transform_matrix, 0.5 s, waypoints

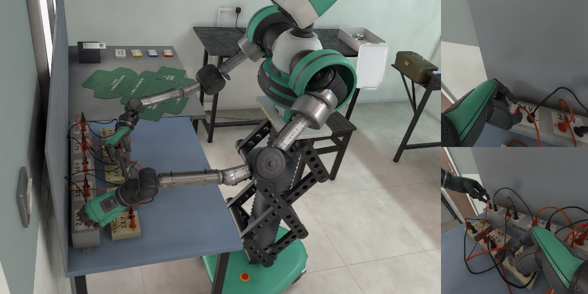R 590 22 67, -22 61 -76, 94 35 1, 0, tips 16 40 123, 16 54 124, 7 45 64, -10 41 57, -22 41 51. L 709 276 115, 31 -54 -78, -86 -51 1, 10, tips 15 -29 124, 15 -65 126, 6 -43 74, -10 -40 66, -22 -39 60. Base. Camera 677 1140 972, -29 -76 -58, -95 28 12
right matrix: -0.270 0.938 -0.219 0.590 0.711 0.347 0.612 0.022 0.650 0.009 -0.760 0.067; gripper: 0.000; thumb: 0.016 0.040 0.123; index: 0.016 0.054 0.124; middle: 0.007 0.045 0.064; ring: -0.010 0.041 0.057; little: -0.022 0.041 0.051
left matrix: 0.407 -0.859 0.311 0.709 -0.666 -0.512 -0.543 0.276 0.626 0.014 -0.780 0.115; gripper: 0.010; thumb: 0.015 -0.029 0.124; index: 0.015 -0.065 0.126; middle: 0.006 -0.043 0.074; ring: -0.010 -0.040 0.066; little: -0.022 -0.039 0.060
base: 0.000 0.000 0.000

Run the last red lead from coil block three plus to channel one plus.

right matrix: -0.266 0.936 -0.231 0.586 0.716 0.352 0.603 0.021 0.645 -0.005 -0.764 0.042; thumb: 0.017 0.055 0.117; index: 0.019 0.038 0.117; middle: 0.007 0.045 0.063; ring: -0.010 0.042 0.056; little: -0.022 0.042 0.051
left matrix: 0.408 -0.859 0.309 0.711 -0.666 -0.512 -0.543 0.276 0.625 0.016 -0.780 0.113; index: 0.015 -0.064 0.126; ring: -0.010 -0.040 0.065; little: -0.021 -0.039 0.060
